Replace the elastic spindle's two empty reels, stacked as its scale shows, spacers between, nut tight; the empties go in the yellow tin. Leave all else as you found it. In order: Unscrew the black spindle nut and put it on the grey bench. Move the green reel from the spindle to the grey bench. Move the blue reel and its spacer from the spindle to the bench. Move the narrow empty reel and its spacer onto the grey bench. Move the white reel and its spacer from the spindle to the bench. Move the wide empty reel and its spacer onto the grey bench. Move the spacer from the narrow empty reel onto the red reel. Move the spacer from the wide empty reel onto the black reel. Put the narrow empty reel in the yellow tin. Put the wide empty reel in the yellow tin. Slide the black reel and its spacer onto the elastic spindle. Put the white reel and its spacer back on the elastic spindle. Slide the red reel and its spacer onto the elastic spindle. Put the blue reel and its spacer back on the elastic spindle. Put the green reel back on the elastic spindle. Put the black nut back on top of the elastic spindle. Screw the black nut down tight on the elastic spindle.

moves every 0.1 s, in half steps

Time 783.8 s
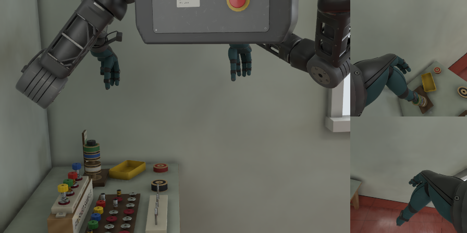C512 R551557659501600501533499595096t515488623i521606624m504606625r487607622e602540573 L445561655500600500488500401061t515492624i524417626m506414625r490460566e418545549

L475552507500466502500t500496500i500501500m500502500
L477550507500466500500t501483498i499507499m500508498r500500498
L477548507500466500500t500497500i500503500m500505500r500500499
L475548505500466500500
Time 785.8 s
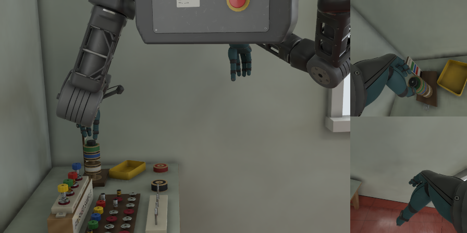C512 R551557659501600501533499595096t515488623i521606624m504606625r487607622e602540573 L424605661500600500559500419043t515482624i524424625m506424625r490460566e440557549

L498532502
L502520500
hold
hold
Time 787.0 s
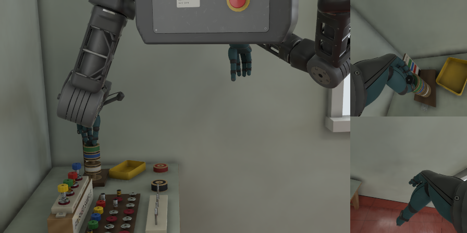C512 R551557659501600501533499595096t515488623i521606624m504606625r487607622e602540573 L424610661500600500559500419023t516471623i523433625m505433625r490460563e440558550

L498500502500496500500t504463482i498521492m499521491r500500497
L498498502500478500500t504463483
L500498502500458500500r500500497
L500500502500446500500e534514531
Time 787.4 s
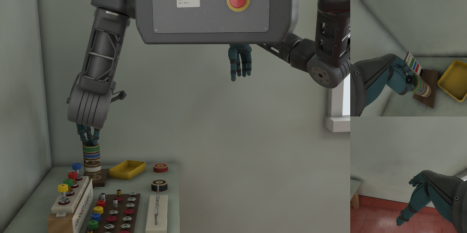C512 R551557659501600501533499595096t515488623i521606624m504606625r487607622e602540573 L424610661500600500574500433022t514471623i525435624m504434624r490460560e446560552

L500500502500444500500t505462482i496520493m501519492r500499497e520508535
L500498500500444502500e509502539
R500500500 L500498500500444502500e517504542
L500500500500446500500m499520491r500499498e520504545
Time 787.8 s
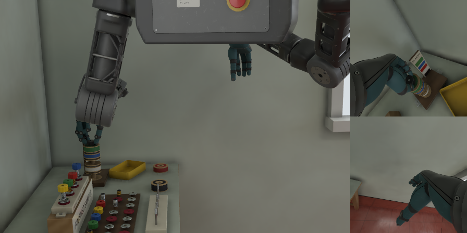C512 R551557659501600501533499595096t515488623i521606624m504606625r487607622e602540573 L424610661500600500593500463022t513471623i525435625m506433625r490459558e449561559

L502500500498446500500e514500548
L500498500498444500500t508463483i495519493r500499499
L500498500500444500500e526500550
L502500498500446500500e514496550
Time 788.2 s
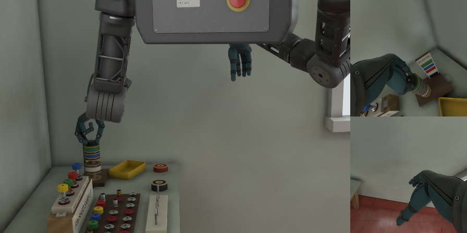C512 R551557659501600501533499595096t515488623i521606624m504606625r487607622e602540573 L424610662500600501600500507022t515471624i523434625m504434625r490458556e454561570

L502500498498450500500t504472489i498516495m501514494e506492547
L502498498498468500500t500490497i500506498m501505498
L502500498500488500500t498501500i501499500m500499500
Lt498503500i500497500m500497500
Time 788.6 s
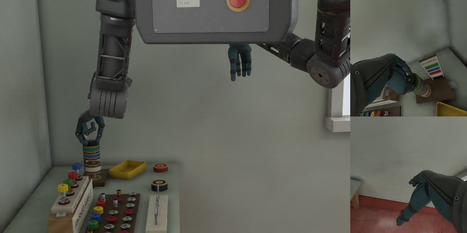C512 R551557659501600501533499595096t515488623i521606624m504606625r487607622e602540573 L424610661500600500596500527026t516473624i524432625m504432625r490458556e455560576

Lt499505500i499496500m499495500
Lt499509500i499493500m501492500r500501504
L500500500t500507500m501495500r500501505
Lt500503500i500499500m502499500r500501505
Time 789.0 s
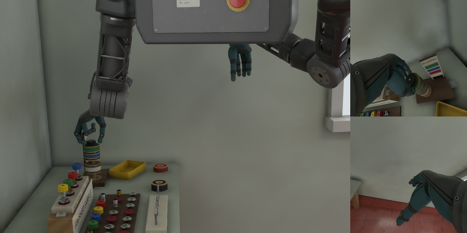C512 R551557659501600501533499595096t515488623i521606624m504606625r487607622e602540573 L424610661500600500597500526040t515480624i524425625m505425625r490459559e455560576

Lr500501505
Lr500501505
hold
Lt500500501
hold
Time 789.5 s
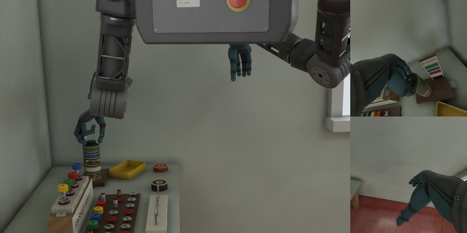C512 R551557659501600501533499595096t515488623i521606624m504606625r487607622e602540573 L424610661500600500597500526039t515480624i524427625m506426625r490460566e455560576

L496500501
L477500507
L458498513
L454498512
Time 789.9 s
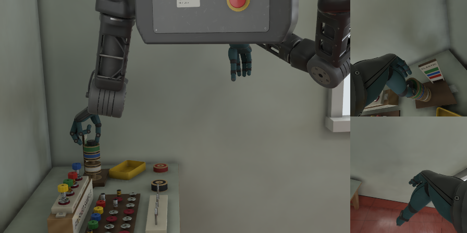C512 R551557659501600501533499595096t515488623i521606624m504606625r487607622e602540573 L420610663500600500597500526043t514484625i524427625m506426625r490460566e453559577

L459498503t501496499
L466498485t500492499
L471500472t498490499
L487502464t495490499
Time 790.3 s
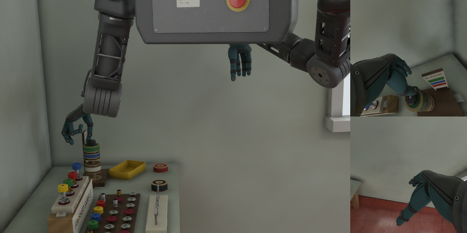C512 R551557659500600501533499595096t515488623i521606624m504606625r487607622e602540573 L412609661500600501596500526039t523480625i524427625m506426625r490460566e450559577

L503502462t491493499
L520504466t490498499
L533504480t492503500
L535502496t496505500
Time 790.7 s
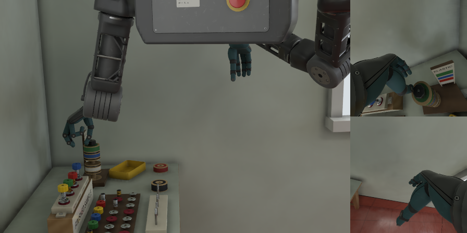C512 R551557659501600501533499595096t515488623i521606624m504606625r487607622e602540573 L416610655500600500597500526030t511472623i524427625m506426625r490460566e451560571

L533498512t499507501
L525498525t501509501
L514500534t504509502
L497498538t508507502
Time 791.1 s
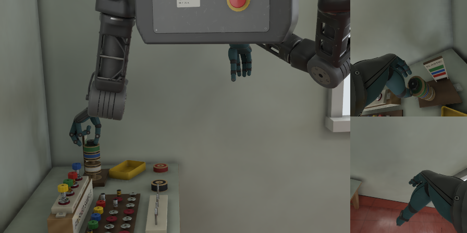C512 R551557658501600501533499595096t515488623i521606624m504606625r487607622e602540573 L420610660500600500597500526042t507483624i524427625m506426625r490460566e454560574

L482496532t510502501
L469498518t510497500
L465498504t507494500e479494507
L467498488t504491500
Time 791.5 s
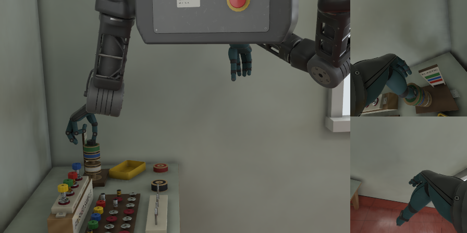C512 R551557659501600501533499595096t515488623i521606624m504606625r487607622e602540573 L416609663500600500597500526047t518488625i524427625m506426625r490460566e452559578

L473500476t500490500
L486502466t496490499
L503502464t494492499
L520502466498500500500t491497499
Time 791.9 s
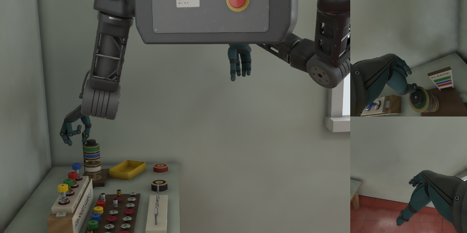C512 R551557659500600501533499595096t515488623i521606624m504606625r487607622e602540573 L413609657500600500596500526031t521473623i524427625m506426625r490460566e450560573

L531502480t491502500
L537504497t492506501
L537504511t494510502
L529502526t498513502
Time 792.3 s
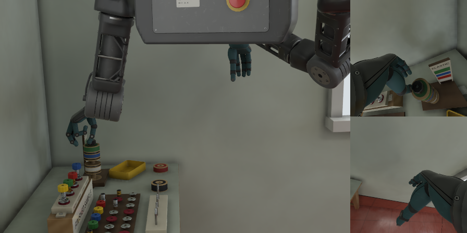C512 R551557658501600501533499595096t515488623i521606624m504606625r487607622e602540573 L418609656500600500596500526029t510471622i524427625m506426625r490460566e452561571

L516502534t502513502
L497498536t507510502
L482496532t510504501
L471498518t510499501
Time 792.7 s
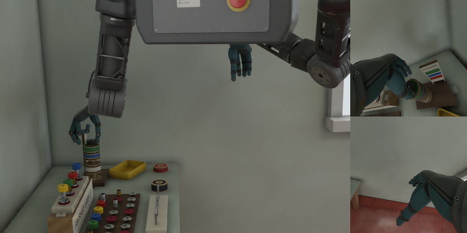C512 R551557659501600501533499595096t515488623i521606624m504606625r487607622e602540573 L419609662500600500597500526047t510489625i524427625m506426625r490460566e453559577

L465498506t508494500
L467500490t504491500
L475500477t501489499
L488500466t497489499
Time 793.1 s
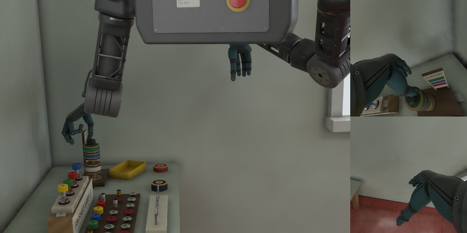C512 R551557659501600501533499595096t515488623i521606624m504606625r487607622e602540573 L413609661500600501596500526042t525484625i524427625m506426625r490460566e451559577

L503502462t494491499
L517502466t489495499e498506467
L531504478t489501500
L537504495t490506501
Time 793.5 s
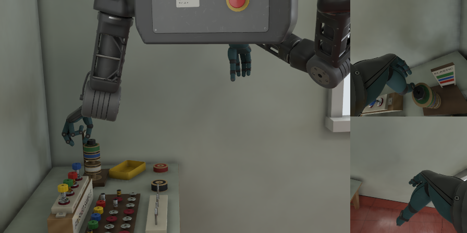C512 R551557659500600501533499595096t515488623i521606624m504606625r487607622e602540573 L416609656500600500596500527028t515469622i524427625m506426625r490460566e451560571

L537504511t493510502
L529502526t497513502
L518500533t502512502
L507498525t507509502
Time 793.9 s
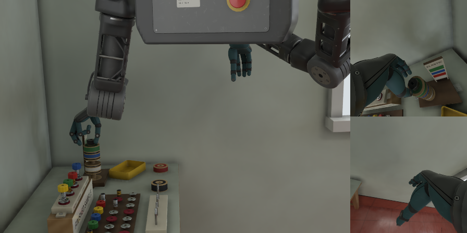C512 R551557659501600501533499595096t515488623i521606624m504606625r487607622e602540573 L421609660500600500597500526041t507483624i524427625m506426625r490460566e453560574

L500498514t509504501
Lt509501501
Lt507498500
L498498502t505496500
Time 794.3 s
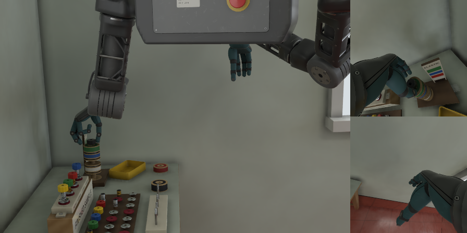C512 R551557659501600501533499595096t515488623i521606624m504606625r487607622e602540573 L421609661500600500597500526045t516486625i524427625m506426625r490460566e453560576

L491500511t503495499
L479500520t502494499
L470498516t501493499
L465498504t500492500
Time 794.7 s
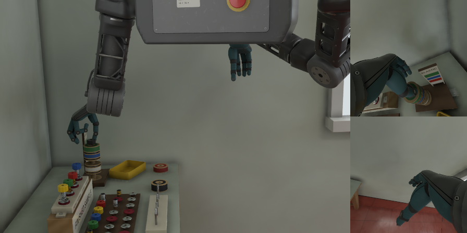C512 R551557659501600501533499595096t515488623i521606624m504606625r487607622e602540573 L417609664500600500597500526044t518485624i524427625m506426625r490460566e452559579

L470500486t499491500
L475500475t497492499
L488502466t495494499
L505502464t493497499
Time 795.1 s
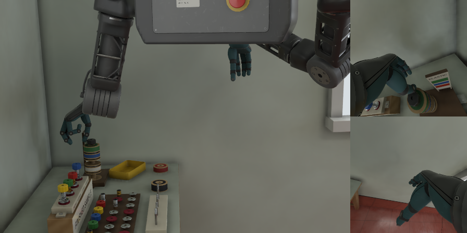C512 R551557659500600501533499595096t515488623i521606624m504606625r487607622e602540573 L412608660500600500596500527033t519475624i524427625m506426625r490460566e450559575

L522502471t494501500
L531504480t495505501
L535504494t497508501
L535504511t498511502
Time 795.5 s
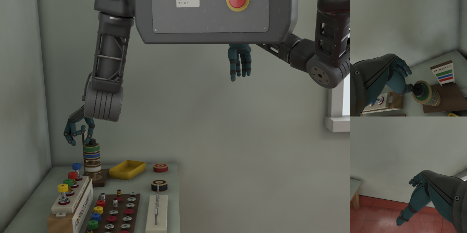C512 R551557658500600501533499595096t515488623i521606624m504606625r487607622e602540573 L417609656500600500596500527029t511470622i524427625m506426625r490460566e452561571

L529502526t501513502
L518502535t505514502e502494531
L499498538t510511502
L482498532t511504501
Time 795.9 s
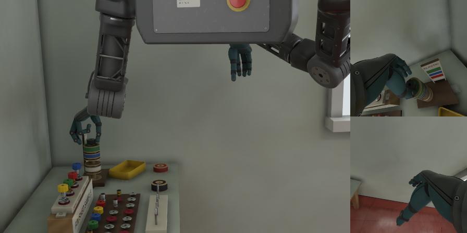C512 R551557659501600501533499595096t515488623i521606624m504606625r487607622e602540573 L420609662500600500597500526047t512488625i524427625m506426625r490460566e453560576

L471498518t508498501
L467500502t505495500
L471500488t502494500
L477500477t499493499
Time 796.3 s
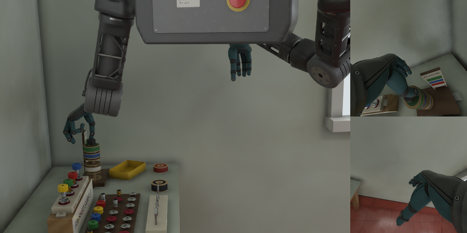C512 R551557659501600501533499595096t515488623i521606624m504606625r487607622e602540573 L414609663500600500596500526045t522487625i524427625m506426625r490460566e451559578

L490500468t496492499
L503502462t494492499
L520506466t491496500
L533506478t491502500
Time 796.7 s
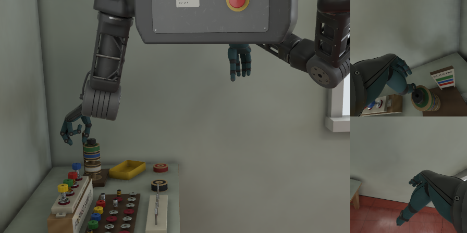C512 R551557659500600501533499595096t515488623i521606624m504606625r487607622e602540573 L414608656500600500596500527030t517471623i524427625m506426625r490460566e450560572

L539504497t493507501
L537502511t496511502
L529502526t500512502
L516500532t504510501
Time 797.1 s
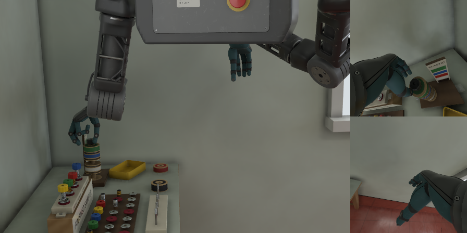C512 R551557659501600501533499595096t515488623i521606624m504606625r487607622e602540573 L420609659500600500597500526041t507482624i524427625m506426625r490460566e453560573

L505500525t507504501
Lt507500500
L500500500t505497500
Lt504496500
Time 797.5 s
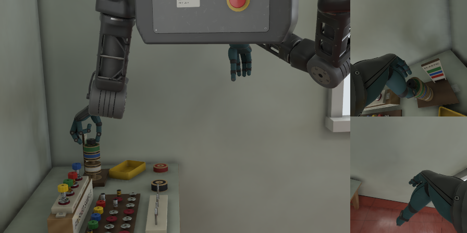C512 R551557659501600501533499595096t515488623i521606624m504606625r487607622e602540573 L420609661500600500597500526044t515486625i524427625m506426625r490460566e454560576

Lt502495500
Lt501494500
Lt500493500
L500500500t499497500i500504500m500504500
L510500501t499495499i500502500m500502500
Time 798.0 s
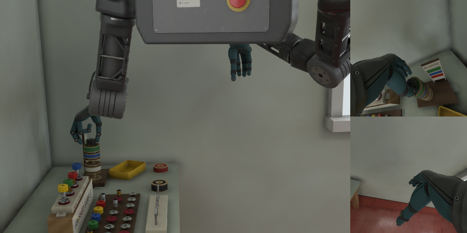C512 R551557659501600501533499595096t515488623i521606624m504606625r487607622e602540573 L421609661500600500597500526042t517484625i524427625m506427625r490460566e454560576

L520498503t499491498i500503499m500503499r500500498
L520498503t499489498i500503499m500503499r500500497
L510500501t500489498i500505499m500505499r500500497
Li500505500r500500497
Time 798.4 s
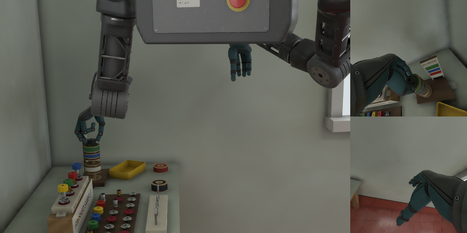C512 R551557659501600501533499595096t515488623i521606624m504606625r487607622e602540573 L424608661500600500596500526028t516474623i524431625m506431624r490460563e455560576

Lt500494499m500504499r500500497
Lt500493499i499505499m500504499
L500500500500498500500i499505499m500505499r500499497
L500496500500486500500t501492499
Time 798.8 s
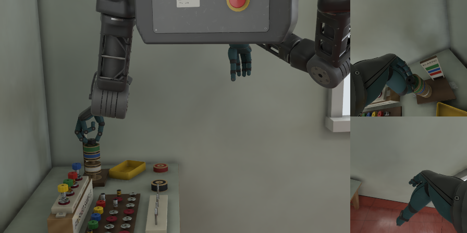C512 R551557659501600501533499595096t515488623i521606624m504606625r487607622e602540573 L424608661500600500596500527026t515473623i524433625m506432624r490459560e456560576

L502492500500474500500i499505499m500505499r500499497e509496523
L502492500500478500500t501491498i499506499
Lm500506499r500499498
hold
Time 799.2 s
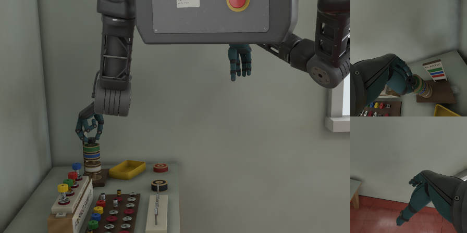C512 R551557659501600501533499595096t515488623i521606624m504606625r487607622e602540573 L424607661500600500592500539025t516473624i523433625m506433625r490458557e457560580

hold
L504478497
L511462489
L529480465500506500500
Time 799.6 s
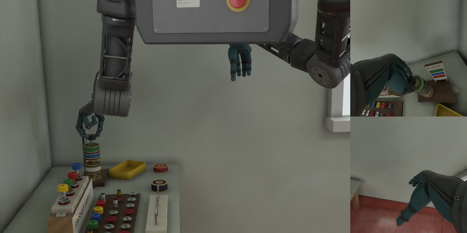C512 R551557659501600501533499595096t515488623i521606624m504606625r487607622e602540573 L425603660500600500592500539025t516473624i523433625m506433625r490458556e457560579

L544514443500514500500
L553548430500522500500
L548564438500528500500
L541574447500530500500e492502424
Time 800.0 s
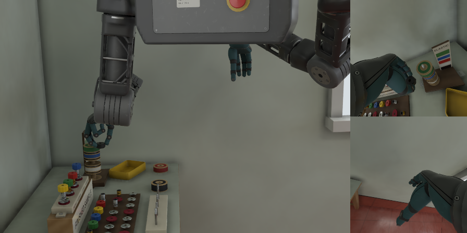C512 R551557659501600501533499595096t515488623i521606624m504606625r487607622e602540573 L433609650500600500596500528025t516474624i523434625m506433625r490458556e459563563

L536580454500530500500e461494441
L529586463500526498500e438488464
L522588471500520498500e444488483
L514572484500512498500e464492499
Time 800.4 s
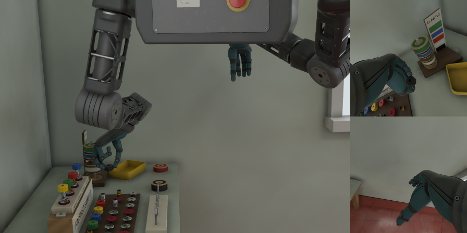C512 R551557659501600501533499595096t515488623i521606624m504606625r487607622e602540573 L441626641500600500600500508025t516474624i523434625m506433625r490458556e450561554

L507552491e487496506
L502526498e497500506
L500510500500500500500
hold
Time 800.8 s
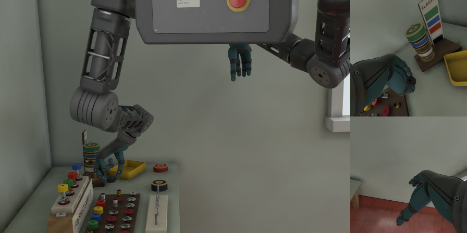C512 R551557659501600501533499595096t515488623i521606624m504606625r487607622e602540573 L442636639500600500600500505025t516474624i523434625m506433625r490458556e448561555

hold
L500498502
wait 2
L500498500
hold
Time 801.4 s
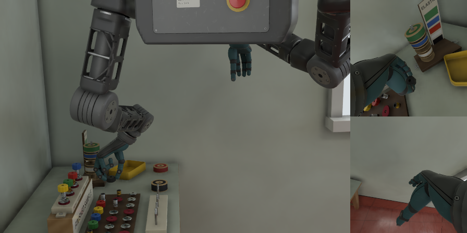C512 R551557659501600501533499595096t515488623i521606624m504606625r487607622e602540573 L442635639500600500600500504025t516474624i523434625m506433625r490458556e448561555

Lt499490498i500505499m500505498r500499500
hold
hold
L498522498
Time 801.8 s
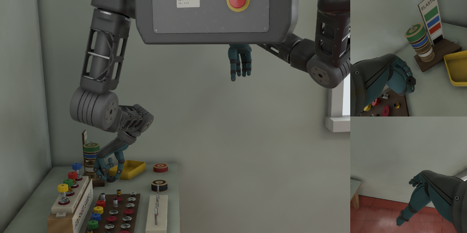C512 R551557659501600501533499595096t515488623i521606624m504606625r487607622e602540573 L442636639500600500600500504025t514474624i524434625m506433625r490457556e448561555

L496542498
L496546498
L498534500t501493498i499503499m500504498
L498518500t500498500i500501500m500501500
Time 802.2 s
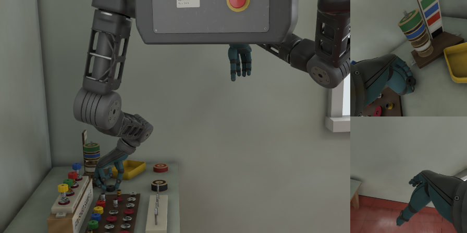C512 R551557659501600501533499595096t515488623i521606624m504606625r487607622e602540573 L441644639500600500600500505025t514474624i524434625m506433625r490457556e450561557

L500506500t500501500i500499500m500499500
Lt500503500i500497500m500497500
Lt500505500i500495500m500495500
Lt501507500i500492500m500493500r500502504
